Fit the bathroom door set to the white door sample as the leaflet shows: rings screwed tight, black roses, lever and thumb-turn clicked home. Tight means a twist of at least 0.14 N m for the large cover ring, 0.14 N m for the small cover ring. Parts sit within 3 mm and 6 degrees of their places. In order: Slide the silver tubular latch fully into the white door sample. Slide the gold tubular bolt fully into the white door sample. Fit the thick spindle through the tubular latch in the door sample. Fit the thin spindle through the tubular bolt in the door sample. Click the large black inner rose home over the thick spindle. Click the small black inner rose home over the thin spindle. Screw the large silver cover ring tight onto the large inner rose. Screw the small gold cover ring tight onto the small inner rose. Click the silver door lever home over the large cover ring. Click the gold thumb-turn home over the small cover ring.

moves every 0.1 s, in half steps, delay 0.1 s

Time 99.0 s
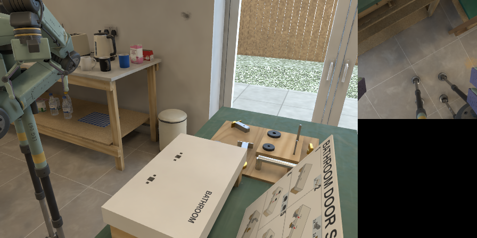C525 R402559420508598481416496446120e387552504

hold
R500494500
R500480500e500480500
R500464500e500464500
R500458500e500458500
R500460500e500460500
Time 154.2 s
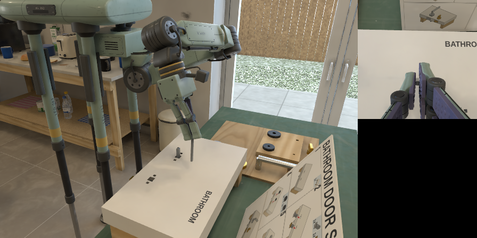C525 R503574393531592476453493412004e535534480

R412500454508498499500e440484413
R430504463507500498500
R455514477
R477524488500500500500
R494518495
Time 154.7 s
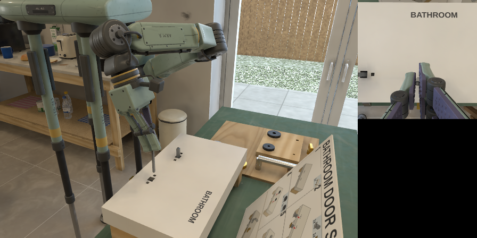C525 R481576381534593483455500411004e520530459

R498508499
hold
hold
hold
R500504500
R500508500503500500500
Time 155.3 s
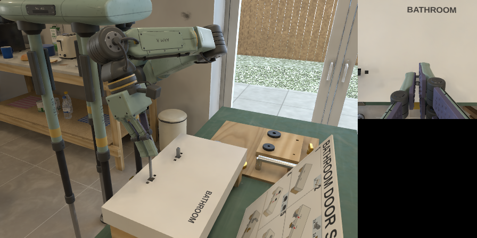C525 R480578381533593483455500411004e520531458

R499512502
R499512502
R500510500
R500510500
R500512500
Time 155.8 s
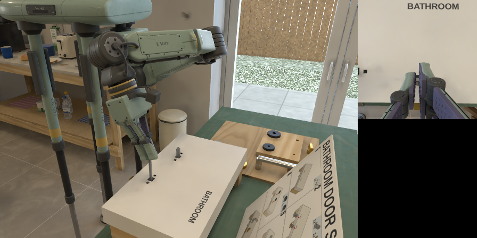C525 R480581381533593484455501411004e520532457

R500512500
R500512500
R500510500
R500510500
R500512500
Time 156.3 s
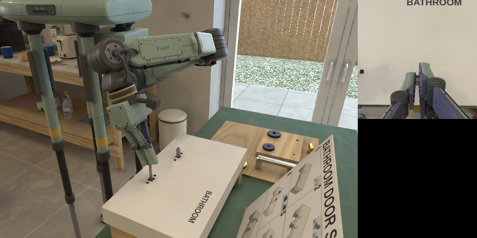C525 R480584381533593484455501411004e521533457

R500512500
R500510500
R500512500
R500512500
R500512500
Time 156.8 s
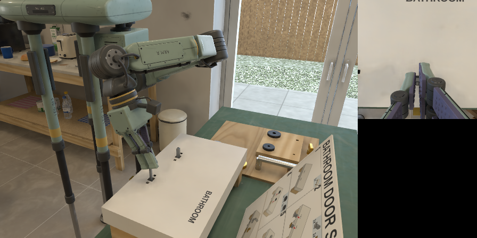C525 R480588381533593484455501411004e522535456

R500510500
R500510500
R500512500
R500512500
R500510500
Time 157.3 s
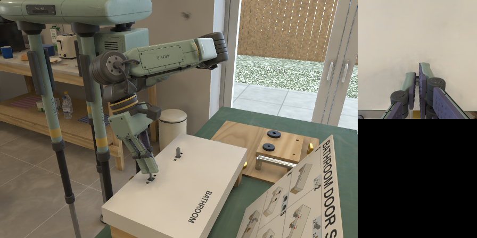C525 R480590381533593484455501411004e522536456

R500510500
R500512500
R500510500
hold
hold
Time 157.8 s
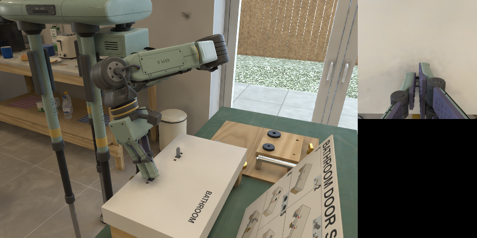C525 R480593381533593484455501411004e522537456

R500500500500500500511
hold
hold
hold
hold
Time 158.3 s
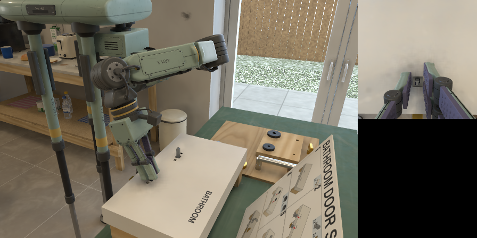C525 R480593381533593484455501411017e522537456

hold
hold
hold
R500478500500500500540
R500454500500500500540
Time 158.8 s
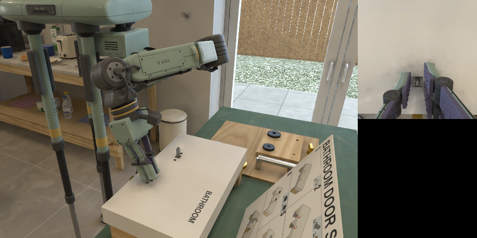C525 R480593381533593484455501411017e522537456

R504444505500500500540
R511444508497500500540
R529466524497500500534
R547490540496502502500e544506555
R567504557493502502500e562518581
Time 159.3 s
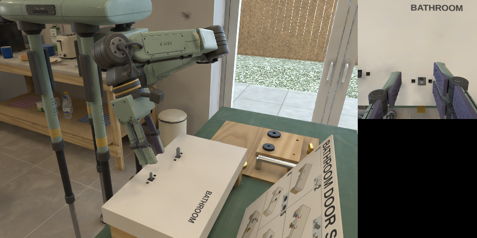C525 R483581384533593482455499411046e523532461

R582512568490502503500
R585514573493502502500
R588514576493500502500
R592516578
R593514579498500499500
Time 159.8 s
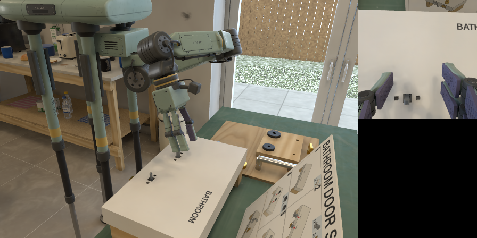C525 R507584404530592474453491412063e542540496

R590514577e521540613
R590514577502498497500
R590514577505498496500
R587514577508498496500
R589516578508498496500
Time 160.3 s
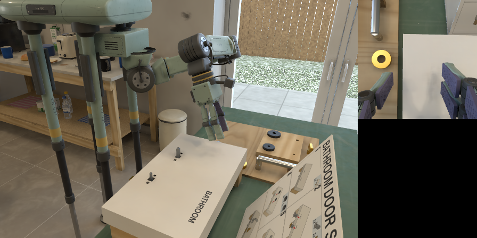C525 R532588426532591475453493412063e544549526

R588516576507498498500
R592514578507498500500
R592514578509498504500e480530570
R590514579512498511500e482528559
R587514577514500515500e486522539
